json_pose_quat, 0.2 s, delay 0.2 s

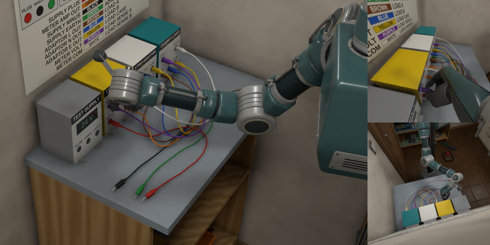R 598 -297 106, 52 -15 -84, -42 -90 -10, 0, tips 10 41 122, 16 59 126, 7 45 63, -10 43 56, -22 41 51. Base. Camera 216 922 1104, 12 -76 -63, -98 -20 6
{"arm": {"position": [0.598, -0.297, 0.106], "rotation": [0.013, 0.934, -0.222, 0.279], "gripper": 0.000, "thumb": [0.010, 0.041, 0.122], "index": [0.016, 0.059, 0.126], "middle": [0.007, 0.045, 0.063], "ring": [-0.010, 0.043, 0.056], "little": [-0.022, 0.041, 0.051]}, "base": [0.000, 0.000, 0.000]}

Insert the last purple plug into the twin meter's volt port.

{"arm": {"position": [0.589, -0.291, 0.125], "rotation": [-0.008, 0.940, -0.194, 0.281], "thumb": [0.009, 0.039, 0.122], "index": [0.016, 0.061, 0.126], "ring": [-0.010, 0.044, 0.056], "little": [-0.021, 0.041, 0.051]}, "base": [0.001, 0.000, 0.002]}
